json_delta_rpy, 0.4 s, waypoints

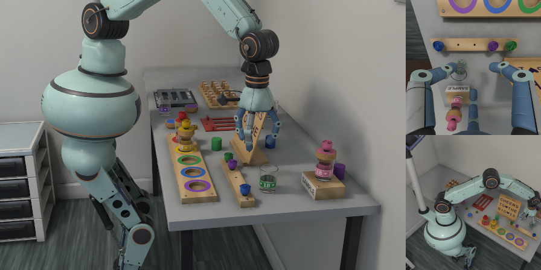R 363 -499 130, 0 0 -100, 50 86 0, 68, tips 0 -42 146, 36 21 146, -36 21 146. Base. Camera 41 -1601 594, 15 92 -37, 99 -16 1

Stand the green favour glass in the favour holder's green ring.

{"arm": {"position": {"x": 30.0, "y": -42.3, "z": -27.0}, "rotation": {"roll": -0.5, "pitch": -0.4, "yaw": 0.0}, "thumb": {"thumb_x": 0.0, "thumb_y": -0.1, "thumb_z": 0.0}, "index": {"index_x": -0.3, "index_y": -0.1, "index_z": -0.4}, "middle": {"middle_x": -0.2, "middle_y": 0.2, "middle_z": 0.0}}, "base": {"forward": -0.2, "left": -0.1, "turn_left": 0.0}}
